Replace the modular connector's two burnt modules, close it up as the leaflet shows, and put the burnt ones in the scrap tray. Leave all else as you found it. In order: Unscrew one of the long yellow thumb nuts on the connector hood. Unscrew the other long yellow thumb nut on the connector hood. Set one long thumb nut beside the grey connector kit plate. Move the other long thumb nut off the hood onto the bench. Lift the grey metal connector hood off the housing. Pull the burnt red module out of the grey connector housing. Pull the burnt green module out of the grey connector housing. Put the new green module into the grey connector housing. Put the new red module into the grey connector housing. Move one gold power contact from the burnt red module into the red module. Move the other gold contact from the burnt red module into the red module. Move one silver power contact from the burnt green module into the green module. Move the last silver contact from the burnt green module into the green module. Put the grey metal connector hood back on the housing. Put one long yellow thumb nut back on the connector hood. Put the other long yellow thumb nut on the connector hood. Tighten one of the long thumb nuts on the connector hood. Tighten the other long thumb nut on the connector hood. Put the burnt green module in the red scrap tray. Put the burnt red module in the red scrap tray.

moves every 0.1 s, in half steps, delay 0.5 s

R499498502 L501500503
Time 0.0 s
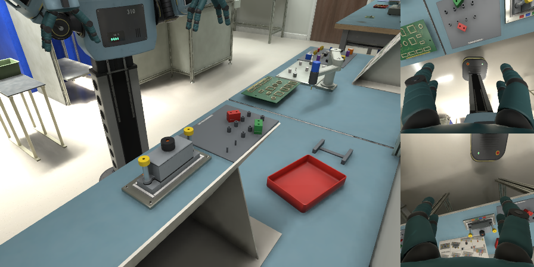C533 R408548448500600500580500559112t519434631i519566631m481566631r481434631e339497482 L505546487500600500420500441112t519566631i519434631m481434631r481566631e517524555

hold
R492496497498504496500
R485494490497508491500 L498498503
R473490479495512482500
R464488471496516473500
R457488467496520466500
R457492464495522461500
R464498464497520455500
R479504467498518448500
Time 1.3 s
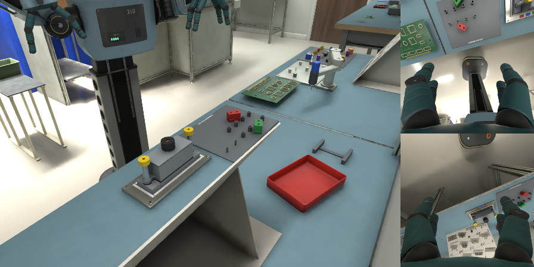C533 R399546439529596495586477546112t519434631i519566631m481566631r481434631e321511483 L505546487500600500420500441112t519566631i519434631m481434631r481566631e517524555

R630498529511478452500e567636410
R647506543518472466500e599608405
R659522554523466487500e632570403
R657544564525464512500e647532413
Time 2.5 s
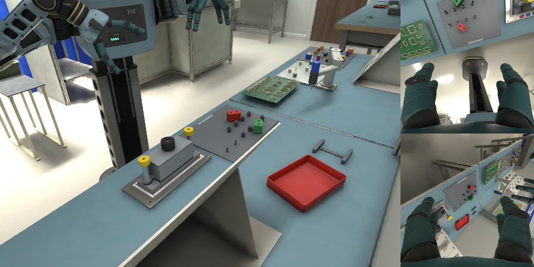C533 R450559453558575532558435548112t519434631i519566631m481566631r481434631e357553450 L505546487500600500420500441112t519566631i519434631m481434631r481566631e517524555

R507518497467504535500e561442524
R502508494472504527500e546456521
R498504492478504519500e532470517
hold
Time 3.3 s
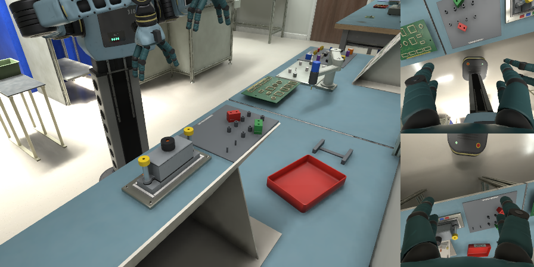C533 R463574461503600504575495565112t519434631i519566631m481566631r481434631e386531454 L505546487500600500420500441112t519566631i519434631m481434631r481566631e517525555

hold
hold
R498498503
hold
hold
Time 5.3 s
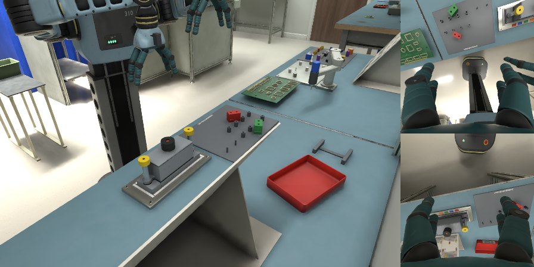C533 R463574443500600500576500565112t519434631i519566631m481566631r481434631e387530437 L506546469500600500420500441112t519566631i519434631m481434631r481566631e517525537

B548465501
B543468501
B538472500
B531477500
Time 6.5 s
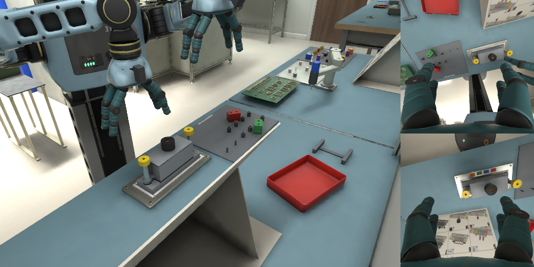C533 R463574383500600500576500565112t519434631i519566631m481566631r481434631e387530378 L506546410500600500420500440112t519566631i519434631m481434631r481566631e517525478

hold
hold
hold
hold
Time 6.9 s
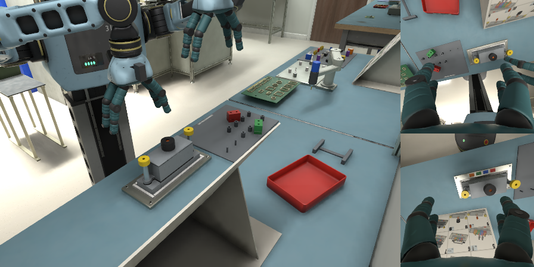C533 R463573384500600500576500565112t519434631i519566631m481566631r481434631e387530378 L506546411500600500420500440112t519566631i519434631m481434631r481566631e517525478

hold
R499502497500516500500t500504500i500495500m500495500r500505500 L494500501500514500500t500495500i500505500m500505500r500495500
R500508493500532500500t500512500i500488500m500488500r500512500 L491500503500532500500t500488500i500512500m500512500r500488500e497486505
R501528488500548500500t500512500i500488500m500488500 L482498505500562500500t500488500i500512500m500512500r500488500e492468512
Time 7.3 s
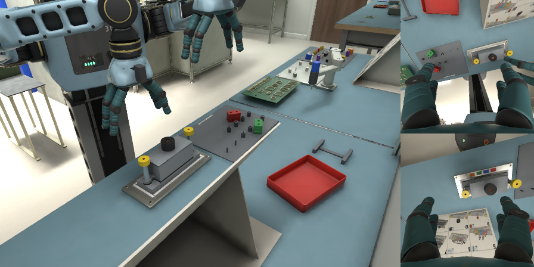C533 R463573384500600500576500565112t519434631i519566631m481566631r481434631e387530378 L506546411500600500420500440112t519566631i519434631m481434631r481566631e517525478

R499550487500552500500t500511500i500489500m500489500r500511500 L476498508500590500500t500489500i500511500m500511500r500489500e488452521
R498570492500538500500t500511500i500489500m500489500r500511500 L471498507500610500500t500489500i500511500m500511500r500489500e484450523
R498578496500520500500t500511500i500489500m500489500r500511500 L470498509500618500500t500489500i500511500m500511500r500489500e485458519
R497568501t500511500i500489500m500489500r500511500 L470498509499620502500t500489500i500511500m500511500r500489500e491474511
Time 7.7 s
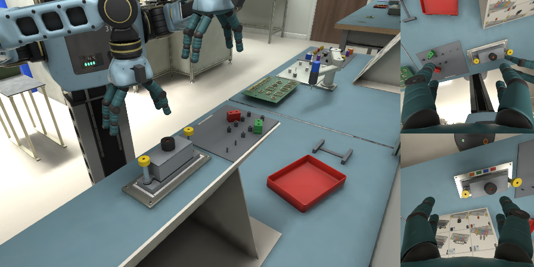C533 R463575383500600500583500555099t519442632i519558632m481558632r481442632e387530378 L505546411500600500413500451100t519557631i519442631m481442631r481558631e517524478

R499548502t500511500i500489500m500489500r500511500 L470498509499620502500t500489500i500511500m500511500r500489500e496492502
R499524502t500511500i500489500m500489500r500511500 L471498507500622500500t500489500i500511500m500511500r500489500e499502497
Rt500512500i500489500m500489500r500511500 L470498509500622500500t500488500i500511500m500511500r500489500e497498498
Rt500512500i500488500m500488500r500512500 L470500509500622500500t500488500i500512500m500512500r500488500e497500493
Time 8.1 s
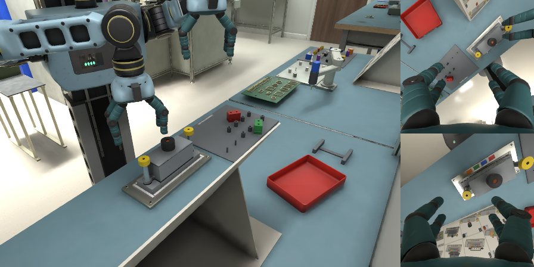C533 R463587381499600500593500536073t519456631i519545632m481545632r481454632e387534377 L500546412501600500401500516073t519544631i519455631m481455631r481545631e515516482

Rt500512499i500487499m500488499r500512499 L468500508500622500500t500488500i500512500m500512500r500488500e500506493
Rt500506499i500488499m500488499r500512499 L469508506502618501500t500494500i500512500m500512500r500488500e503516488
R499500502t500505500i500494500m500494500r500506500 L472518505502608501500t500496499i500506499m500506499r500494499e507520490
Ri500496500m500495500r500505500 L479540506502584501500t500498499
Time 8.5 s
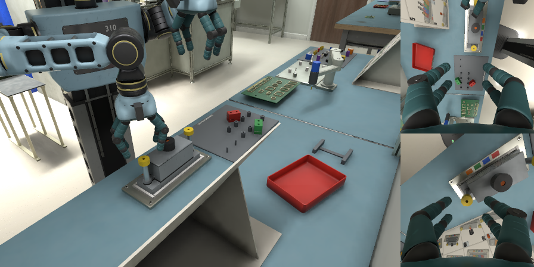C533 R463592381499600500593500536049t519469632i519534632m481534632r481466632e387537376 L496546412501600500432500573050t519531631i519466632m481466632r481534632e515514483

Rt500508497i500488496m500488496r500512496 L487562506500556500500t500492498i500509497m500509497r500491497
Rt500501500i500498500m500498500r500502500 L492580504500530500500t500500501i500501500m500501500r500499500
Rt500498501 L496588502t500494498i500512497m500512497r500488497
L498592503t500503501i500498501m500498501r500502501
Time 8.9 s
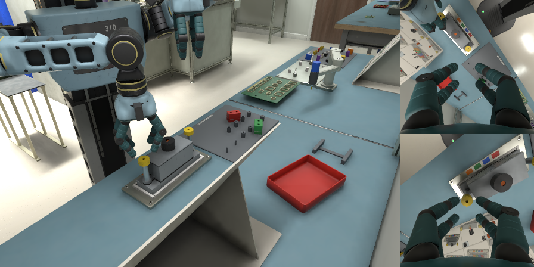C533 R463592381500600500593500536026t519479631i519521631m481521631r481478631e387537376 L491547413500600500499500600026t519521631i519478631m481478631r481522631e515516482

L499594502
L499594502
Ri500501500 L499594502
L498590503
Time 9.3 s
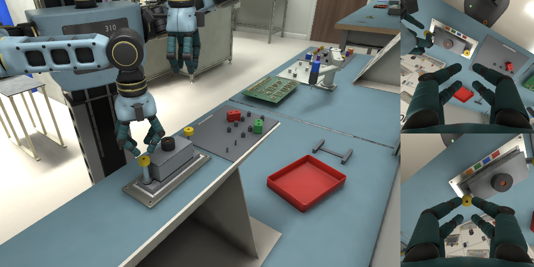C533 R463592381500600500593500536019t519482631i519517631m481517631r481482631e387537376 L489563414500600500525500597014t519515630i519486629m481486629r481514629e518522482

L498584503
L498564503
L499544502
L499522502
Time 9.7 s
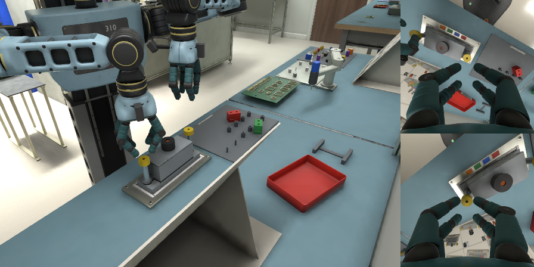C533 R463592381500600500593500536022t519481631i519519631m481518631r481481631e387537376 L489580414500600500524500597022t519519631i519481631m481481631r481519631e522530482

hold
hold
hold
hold
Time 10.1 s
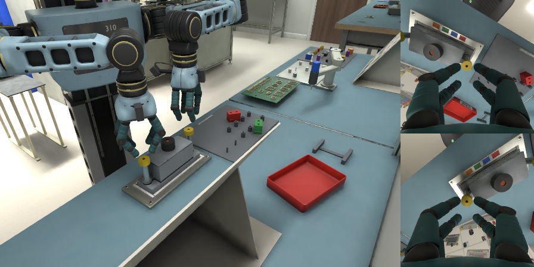C533 R463592381500600500593500536022t519481631i519519631m481518631r481481631e387537376 L489590414500600500524500597022t519519631i519481631m481481631r481519631e523535482

hold
hold
L498498503
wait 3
R496510502498500499500 L498512499
R496524502 L498524499
R496536502 L498536499
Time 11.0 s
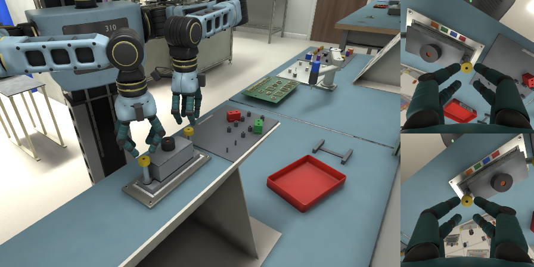C533 R463592381500600500593500536022t519481631i519519631m481518631r481481631e387537376 L489592414500600500524500597022t519519631i519481631m481481631r481519631e523536482

R497540501 L498540499
R497536501 L497536501
R499528502t500506500i500495500m500495500r500505500 L499530502t500495500i500504500m500504500r500496500
R499518502 L499518502
R499512502t500506500i500495500m500495500r500505500 L499512502t500494500i500504500m500504500r500496500
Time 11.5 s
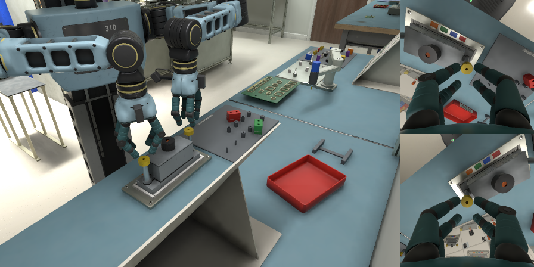C533 R463594381500600500593500536022t519481631i519519631m481518631r481481631e387539376 L489594414500600500524500597022t519519631i519481631m481481631r481519631e523537482

Rt500506500i500495500m500495500r500505500 Lt500494500i500504500m500504500r500496500
Rt500506500i500495500m500495500r500505500 Lt500494500i500504500m500504500r500496500
Rt500506500i500495500m500495500r500505500 Lt500494500i500504500m500504500r500496500
Rt500501499i500495500m500495500r500505500 Lt500499499i500504500m500504500r500496500
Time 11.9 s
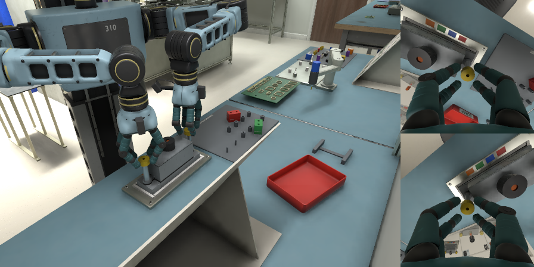C533 R463601381500600500593500536017t519484632i519517631m481516631r481483631e387541375 L489601413500600500524500597018t519517631i519483631m481483631r481517631e523540481

Ri500495500m500495500r500505500 Lt500500499i500504500m500504500r500496500
R499500502500492500500i500494500m500495500r500505500 L499500502500490500500i500504500m500504500r500496500
R497500501500450500500t500506498i500494497m500494497r500506497 L499500502500450500500i500504500m500504500r500496500
R497498501500404500500t500510497i500489494m500489494r500511494 L499498502500404500500i500505500m500505500r500495500e498492499
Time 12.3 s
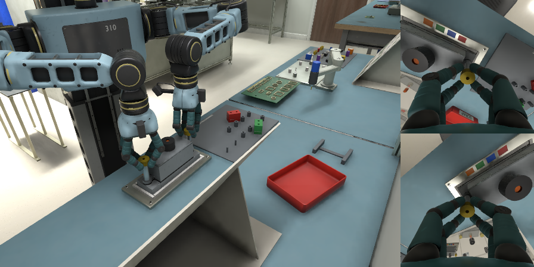C533 R463602381500600500593500536003t519491632i519511631m481510631r481490631e387541375 L489602413500600500524500597005t519509632i519488631m481488631r481512631e523540481

R497498501500372500500t500513495i500485491m500485491r500516491 L499498502500372500500t500498500i500503499m500503499r500497499
R499498502500362500500r500515492 L499498502498362499500t500493498i500508496m500509496r500492496
R499498502500358500500 L499498502498358499500t500489495i500514492m500515492r500485492
R499498502500358500500 L499498502498358499500t500489495i500515492m500516492r500484492e497488498
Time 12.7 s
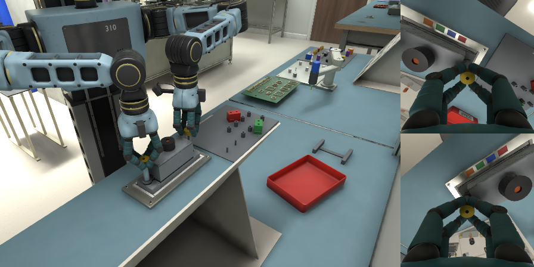C533 R463602381500600500592500540000t519491631i519507632m481507632r481493632e387542375 L489602414500600500520500598002t519509631i519491631m481491631r481509631e523540481

R499498502500358500500 L499498502499358502500
R498496503498358499500 L496498502499358502500
R499496502498358499500 L497498501500358500500
R497498501500358500500 L497498501500358500500
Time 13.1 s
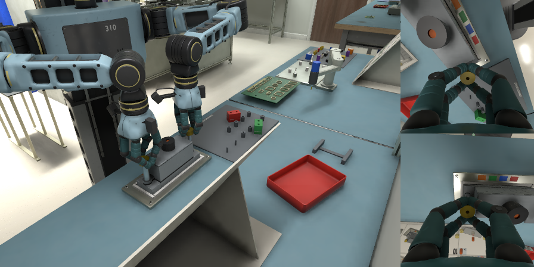C533 R463602381500600500528500596000t519496630i519507631m481505630r481494631e387543375 L489602413500600500438500578000t519507630i519495630m481494631r481506630e523539481

R497498501500358500500 L497498501500358500500e494488494
R496498502500358500500 L497498501498358499500
R497498501500358500500 L497498501501358498500
R499498502500358500500e502500501 L497498501501358498500
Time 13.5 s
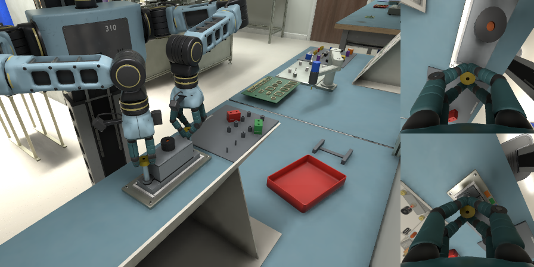C533 R463602381500600500453500588000t519496630i519507631m481505630r481494631e387544375 L489602414500600500401500513000t519506630i519495630m481494631r481505630e523537482

R499498502500358500500 L497498501500358500500
R497498501501358498500 L499498502500358500500
R497498501500358500500 L499498502500358500500e493484496
R497498501500358500500 L500498500500358500500
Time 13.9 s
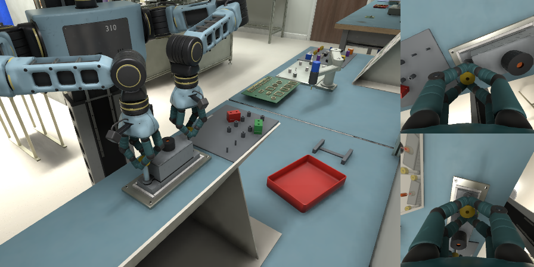C533 R463602381499600500402499520000t519496630i519507631m481505630r481494631e387545375 L489602414500600500427500431000t519506630i519495630m481494631r481505630e523535481

R499498502500358500500 L500498500501358498500
R499498502500358500500 L499498502500358500500
R499498502500358500500 L499498502500358500500
R499498502500358500500 L499498502500358500500
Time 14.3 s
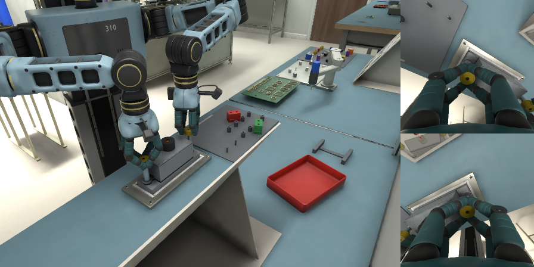C533 R463602381499600500430500429000t519496630i519507631m481505630r481494631e387545375 L489602414500600500518500402000t519506630i519495630m481494631r481505630e522533481

R499498502500358500500 L499498502500358500500e492482494
R499498502500358500500 L499498502500358500500
R499498502500358500500 L499498502500358500500
R499498502500366500500t499509496 L499498502500366500500t500492496i500514493r500486493
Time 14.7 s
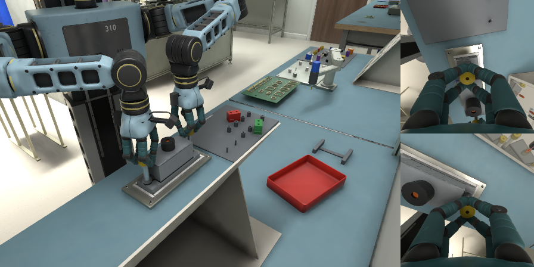C533 R463602381499600500500500400000t519496630i519507631m481505630r481494631e387546375 L489602414500600500581500442000t519506630i519495630m481494631r481505630e521531481

R499498502500406500500t499503498i500491495m500493496r500508495 L499498502500406500500t500497498i500507496m500508495r500492496
R499498502500460500500t499493500i500503499m500505499r500496499 L499498502500460500500t500506500i500495499m500496499r500504499
R499498502500534500500t500486501i500511501m500513501r500488501e502494501 L499498502500534500500t500512501i500487501m500488500r500513501
R499498502500592500500t500487501i500512501m500513501r500488501 L499498502500594500500i500486501m500488501r500513501
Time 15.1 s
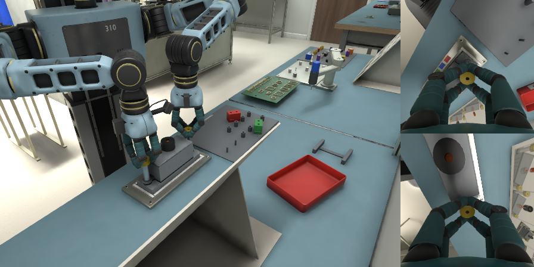C533 R463602381500600499577500436000t519496630i519507631m481505630r481494631e387547375 L489602413500600500597500526000t519506630i519495630m481494631r481505630e520528481

R498498503500628500500t500490501i500511501m500511501r500489501 L499498502500628500500t500507501i500487501r500512501
R498498503500640500500t500497500i500505500m500505500r500495500 L499498502500638500500i500495500r500505500e504514501
R499498502500642500500 L499500502500640500500i500499500
R497498501500640500500 L499500502500642500500
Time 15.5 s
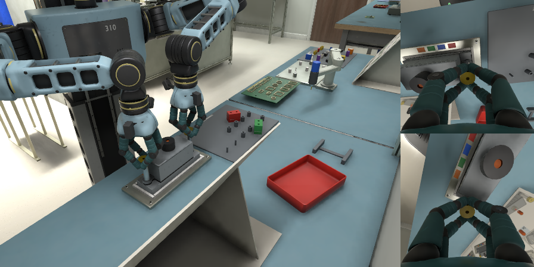C533 R463602381500600499597500475004t519489630i519510630m481510630r481490630e387547375 L489602413500600500576500565005t519512630i519491630m481490630r481509630e520527481

R497498501501640498500 L499500502500642500500
R499498502501640498500e502490501 L498500503500642500500
R499500502500642500500m500499500 L498498503498640499500e503510499
R499498502500642500500 L499498502498640499500
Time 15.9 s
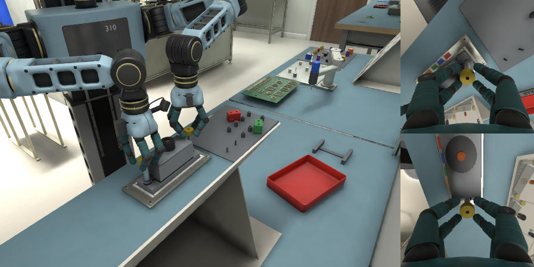C533 R463602381499600499557500418023t519480631i519519631m481519631r481481631e387546375 L489602413500600500600500500023t519519631i519480631m481482631r481519631e521529481

R499498502498640499500 L499498502500640500500
R497500501500640500500 L499500502500640500500
R497500501500640500500 L499500502500640500500
R499498502500642500500 L499500502498640499500e503508502
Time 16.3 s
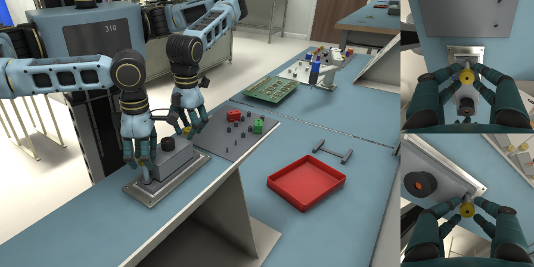C533 R463602381500600500474500404022t519481631i519519631m481520631r481480631e387545375 L489602413500600500563501422022t519519631i519481631m481481631r481519631e522533481

R499498502500640500500 L499498502498642499500
R498498503500640500500 L499498502500642500500
R498500503500640500500 L499500502500642500500
R499500502500642500500 L499500502500640500500
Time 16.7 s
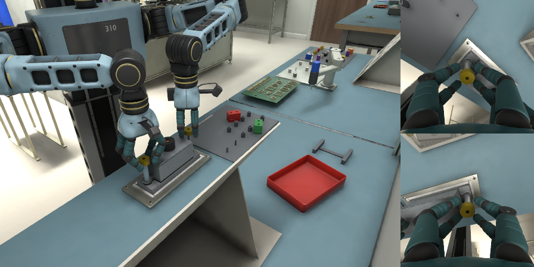C533 R463602381500600501409500459022t519481631i519520631m481519631r481480631e387544375 L489602414500600500481500402022t519519631i519481631m481481631r481519631e522535481

R499500502500642500500 L498500503500640500500e501510498
R499498502500640500500 L499498502500640500500
R499498502500640500500 L499498502500640500500
R499498502502640501500t500504500i500495500m500496500r500505500 L499498502500640500500t500495500i500504500m500505500r500495500
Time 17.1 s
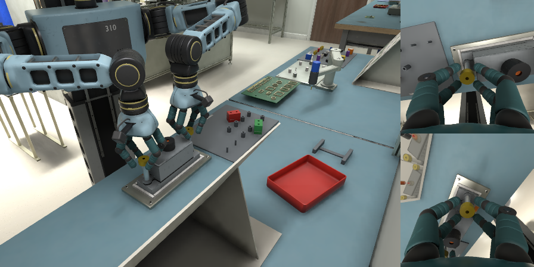C533 R463602381500600500415500553022t519481631i519520631m481519631r481480631e386543375 L489602413500600500407500462022t519519631i519481631m481481631r481519631e523536481

R499500502502640501500 L499500502500642500500e499506497
R499500502500632500500t500504500i500495500m500496500 L499498502500634500500t500495500i500504500m500505500
R499498502500594500500t500504500i500495500m500496500r500505500 L499498502500592500500t500495500i500504500m500505500r500495500
Rt500504500i500495500m500496500r500505500 L499498502500546500500t500495500i500504500m500505500r500495500
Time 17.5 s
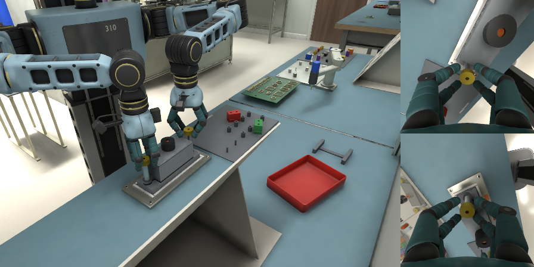C533 R463602381500600500476500597022t519481631i519520631m481519631r481480631e386543375 L489602414500600500407500537022t519519631i519481631m481481631r481519631e523538481

Rt500504500i500495500m500496500r500505500 L499500502t500495500i500504500m500505500r500495500
R497500501500502500500t500505500i500495500m500496500r500505500 Lt500495500i500504500m500505500r500495500
Rt500505500i500495500m500496500r500505500 Lt500495500i500504500m500505500r500495500
Rt500505500i500495500m500496500r500505500 Li500504500m500505500r500495500
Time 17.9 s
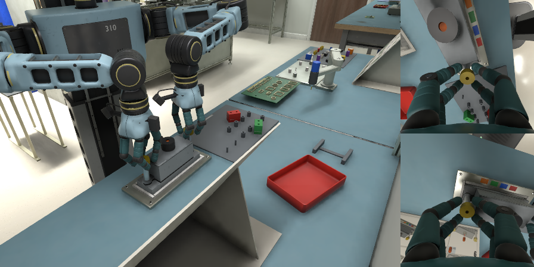C533 R463602381500600500561500579012t519486631i519514631m481514631r481486631e387542375 L489602414500600500471500596011t519513631i519485631m481487631r481514631e523539482

R499498502i500497500m500501500r500503500 Li500504500r500495500
R499498502500492500500t500504498i500493497m500494498r500507497 L497498501500492500500t499497498i500504498m500505497r500496498
R499498502500452500500t500508496i500487494m500487495r500513494 L497498501500452500500t499492497i500510496m500511495r500489495
R499498502500406500500t500509496i500485493m500486494r500513493 L499500502500406500500t500490496i500513494m500515493r500486493
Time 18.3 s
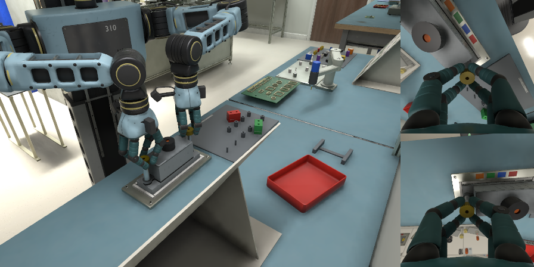C533 R463602381500600500566500575001t519491631i519509631m481510631r481491631e387542375 L489602414500600500477500597001t519507631i519490631m481492631r481509631e523539482

R498498503500372500500t500507497i500487494m500489495r500511495 L499498502500372500500t500492497i500510496m500512495r500489495e498492499
R498498503500362500500i500488494 L499498502500362500500
R499498502500360500500r500510495 L499498502500360500500m500512494
R499498502500358500500i500489495m500491496 L499498502498360499500
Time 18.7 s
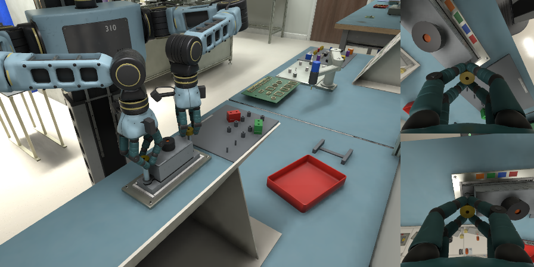C533 R463602381500600500559500581000t519494631i519507631m481507630r481494631e387542375 L489602414500600500468500595000t519505631i519492631m481494631r481507631e523539481

R497498501498358499500t499506497 L499498502498358499500m500511495e497488498
R497498501498358499500 L499498502500358500500
R499498502500360500500r500510496 L499498502500358500500
R499498502500360500500 L499498502500358500500
